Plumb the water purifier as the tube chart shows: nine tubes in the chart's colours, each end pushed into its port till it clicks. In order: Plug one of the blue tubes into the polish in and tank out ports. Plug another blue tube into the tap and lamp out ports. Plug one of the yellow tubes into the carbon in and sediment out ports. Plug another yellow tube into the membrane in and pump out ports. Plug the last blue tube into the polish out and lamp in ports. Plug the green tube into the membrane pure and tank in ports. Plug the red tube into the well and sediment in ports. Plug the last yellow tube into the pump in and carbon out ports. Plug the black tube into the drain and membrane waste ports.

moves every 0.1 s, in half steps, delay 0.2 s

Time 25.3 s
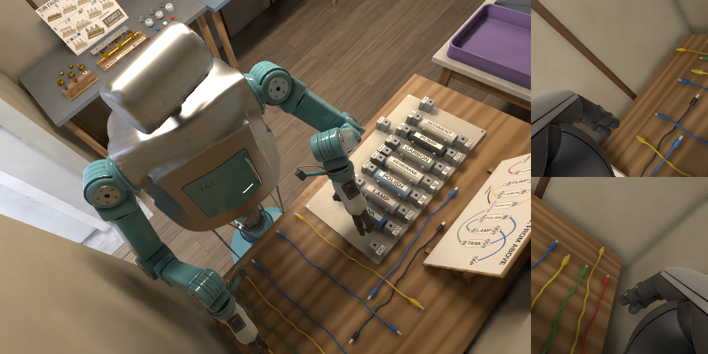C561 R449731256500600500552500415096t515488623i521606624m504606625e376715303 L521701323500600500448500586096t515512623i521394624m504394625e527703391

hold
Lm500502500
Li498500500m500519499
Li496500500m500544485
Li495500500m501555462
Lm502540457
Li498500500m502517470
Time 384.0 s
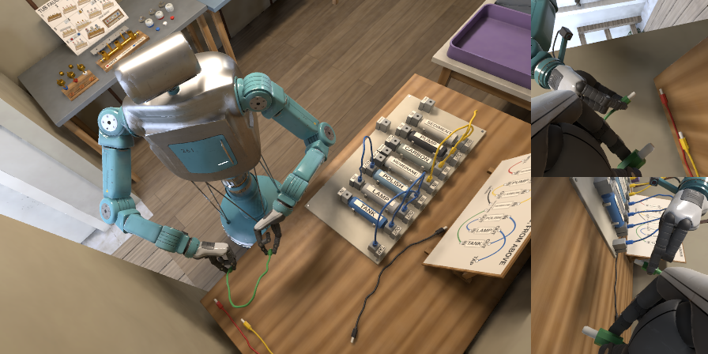C561 R423750301526581447596487527002t515535624i516560625m506544564e326722351 L459741312502554416600504505003t516467624i516442625m506455563e507739412

R497408524506476511500 L477566444503462501500
R502408525506476511500 L468562443501462502500
R504412524504476511500 L460560444501464502500e399520470
R507420521503480509500 L458558444503470501500e428506461
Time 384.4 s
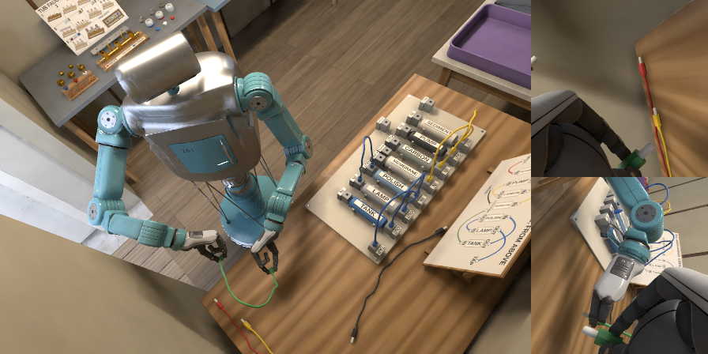C561 R421728308528585455589495545003t515535624i516560625m506545564e326710345 L456758299527556421593505535003t516467624i516442625m506455563e487749410

R508432516505482509500 L461558448500478500500e450498458
R504452513504488507500 L467554458500488500500e473494465
R503470509501492504500 L472550472500494500500e492492469
R501486504 L480542484e503494478
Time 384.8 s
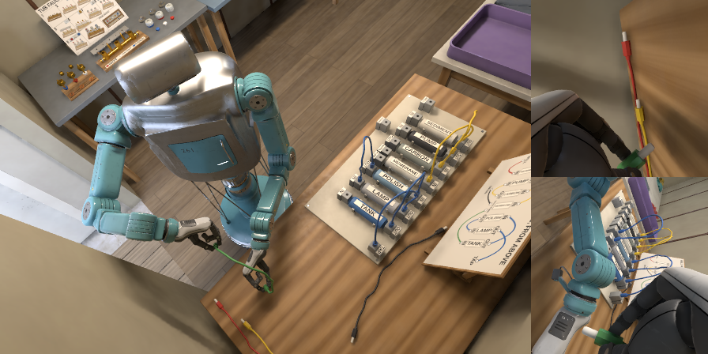C561 R423712312528588461582499558002t515535624i516560625m506545564e331699339 L448770287541556428585506553003t516467624i516442625m506455563e470751402

L487534492e506496487
L492524496e504498492
L496516499
hold
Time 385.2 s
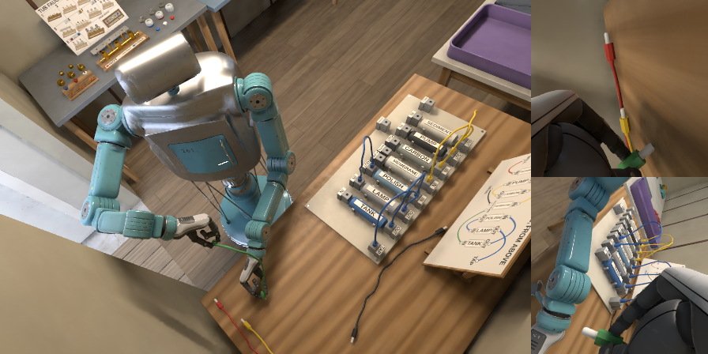C561 R423710313528588462580500560002t515535624i516560625m506545564e333696338 L444779284542556429584506554003t516467624i516442625m506455563e469750398

hold
R500500500
hold
hold
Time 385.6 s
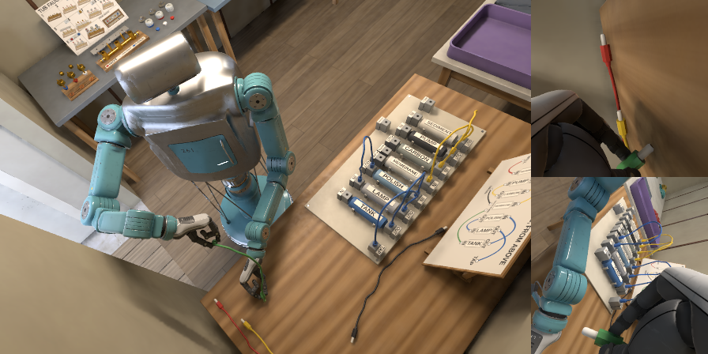C561 R423710313528588462580500560002t515535624i516560625m506545564e333696338 L444780284542556429584506554003t515467624i516442625m506455563e469750397

hold
hold
L501502502503500501500t502489497i501511496
L501502502508500504500t500498499i500503499
L500498500515502508500t500501500i500499500e527490478
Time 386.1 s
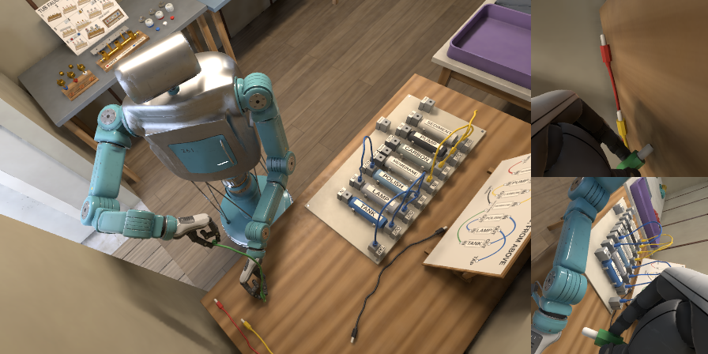C561 R423710313528588462580500560002t515535624i516560625m506545564e333696338 L444780284542556429584506554003t515467624i516442625m506455563e469750397

L502496499525502513500t500501500i500499500e543480465
L503492501531502517500t500501500i500498500
L503492501531502517500t500502500i500498500
L500494500526502515500t501507500i500491500m500499503
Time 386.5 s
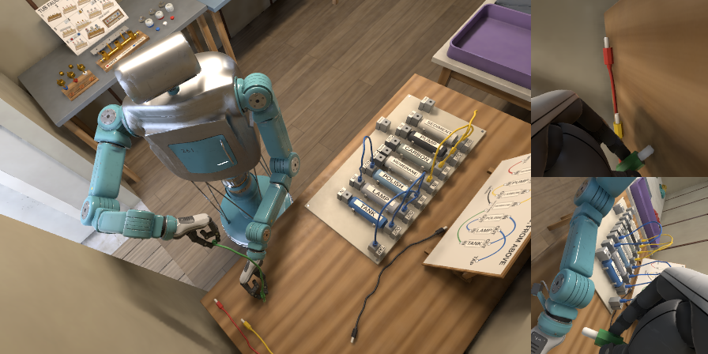C561 R423710313528588462580500560002t514535624i516560625m506545564e333696338 L444780284538566435584505554006t515469624i516440625m506455563e474748393

L500494500521502512500t500506500m500500505
L500496500513500506500i499494500m500503506
Lt500502500m500501506
Rt503516494m500500499 Lm500499504
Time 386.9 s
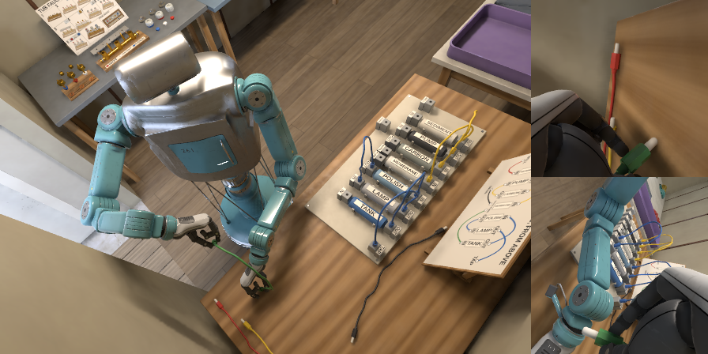C561 R423710313528588462580500560002t514535624i516560625m506545564e333696338 L443779285529581449584503554015t515474624i516433625m506455566e479744387

Lm500499503
Lm500500502
hold
Lm500500502
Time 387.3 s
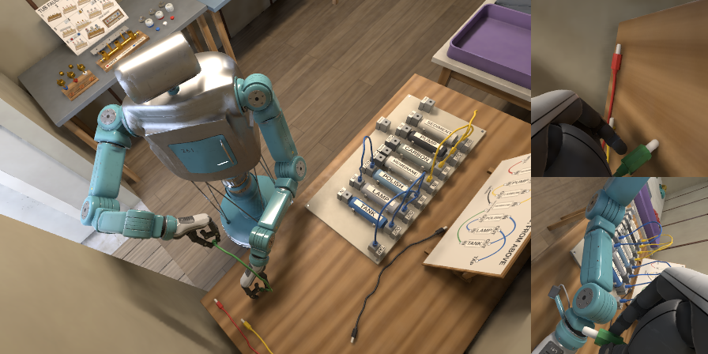C561 R423710313528588462580500560002t515535624i516560625m506545563e333696338 L444779285529582451584503554017t515475624i515431625m506456571e479743386

hold
hold
hold
hold
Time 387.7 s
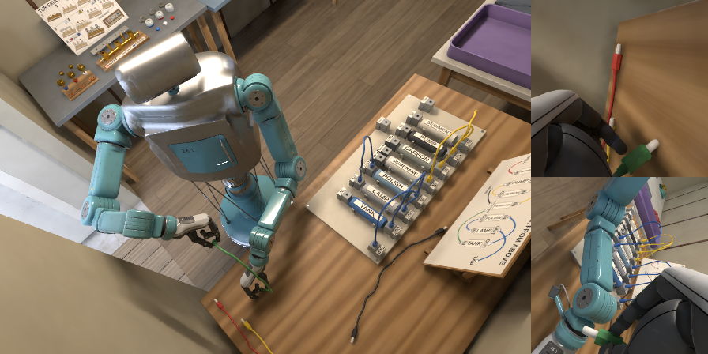C561 R423710313528588462580500560002t515535624i516560625m506545563e333696338 L444779285529582451584503554017t515476624i515431625m507456574e479743386

hold
hold
hold
hold
